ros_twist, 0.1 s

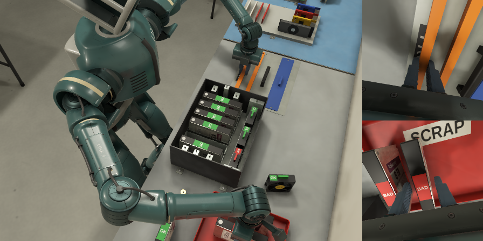R 554 -309 101, -1 0 -100, -2 -100 0, 44. L 372 376 15, 1 1 -100, 100 -2 1, 15. Base. Camera 514 -627 1017, -23 54 -81, 92 39 -1

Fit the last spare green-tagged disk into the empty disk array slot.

right_twist: {linear: {x: -0.085, y: -0.037, z: 0.117}, angular: {x: 0.00, y: 0.00, z: -0.63}}
right_gripper: {position: 0.044}
left_twist: {linear: {x: 0.000, y: 0.000, z: 0.000}, angular: {x: 0.00, y: 0.00, z: 0.00}}
left_gripper: {position: 0.000}
cmd_vel: {linear: {x: 0.000, y: 0.000}, angular: {z: 0.00}}
